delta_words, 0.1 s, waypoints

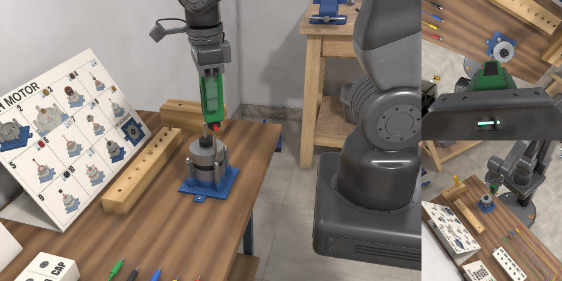R -25 335 711, 0 100 0, -17 0 98, 42. Camera 579, -4 52 85, 100 7 0

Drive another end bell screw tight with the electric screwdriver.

R right 1 down 10 near 1 tipaway 0 close 10
